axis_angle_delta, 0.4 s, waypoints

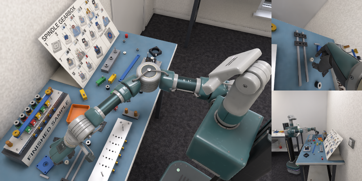R 506 364 38, 16 -6 -99, 38 93 0, 12, tips 15 28 124, 15 66 125, 6 44 74, -10 40 66, -22 39 60. Base. Camera 86 461 915, 35 -50 -79, -81 -58 0

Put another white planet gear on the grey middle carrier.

position: 0.0 0.2 -2.3; rotation: 0.49 0.50 0.71 0.7; gripper: 1.2; thumb: 0.0 0.1 0.0; index: 0.0 0.0 0.0; middle: 0.0 0.0 0.0; ring: 0.0 0.0 0.0; little: 0.0 0.0 0.0
base: 0.0 0.0 0.0
